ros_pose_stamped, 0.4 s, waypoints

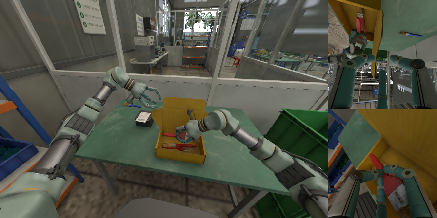R 552 23 112, 18 69 -70, 21 -72 -66, 7, tips 0 -6 141, 14 3 144, -14 3 144. L 642 166 260, 19 -77 -62, 73 53 -44, 42, tips 0 29 147, 25 -14 146, -26 -15 147. Base. Camera 115 18 560, 83 16 -54, 19 -98 0
right_pose: {position: {x: 0.5521, y: 0.0234, z: 0.1121}, orientation: {x: -0.920, y: -0.065, z: -0.125, w: 0.366}}
right_gripper: {position: 0.0069}
right_thumb: {thumb_x: 0.0000, thumb_y: -0.0061, thumb_z: 0.1412}
right_index: {index_x: 0.0140, index_y: 0.0031, index_z: 0.1442}
right_middle: {middle_x: -0.0135, middle_y: 0.0032, middle_z: 0.1439}
left_pose: {position: {x: 0.6415, y: 0.1657, z: 0.2597}, orientation: {x: 0.328, y: 0.837, z: -0.359, w: 0.251}}
left_gripper: {position: 0.0422}
left_thumb: {thumb_x: 0.0000, thumb_y: 0.0289, thumb_z: 0.1467}
left_index: {index_x: 0.0251, index_y: -0.0143, index_z: 0.1464}
left_middle: {middle_x: -0.0258, middle_y: -0.0146, middle_z: 0.1469}
base: {forward: 0.0000, left: 0.0000, turn_left: 0.000}

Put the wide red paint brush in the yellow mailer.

right_pose: {position: {x: 0.5623, y: 0.0245, z: 0.0626}, orientation: {x: -0.920, y: -0.065, z: -0.125, w: 0.365}}
right_gripper: {position: 0.0000}
right_thumb: {thumb_x: 0.0000, thumb_y: -0.0061, thumb_z: 0.1414}
right_index: {index_x: -0.0069, index_y: 0.0009, index_z: 0.1331}
right_middle: {middle_x: 0.0065, middle_y: 0.0009, middle_z: 0.1330}
left_pose: {position: {x: 0.6417, y: 0.1656, z: 0.2597}, orientation: {x: 0.328, y: 0.837, z: -0.359, w: 0.251}}
left_thumb: {thumb_x: 0.0000, thumb_y: 0.0285, thumb_z: 0.1465}
left_index: {index_x: 0.0252, index_y: -0.0143, index_z: 0.1461}
left_middle: {middle_x: -0.0257, middle_y: -0.0151, middle_z: 0.1470}
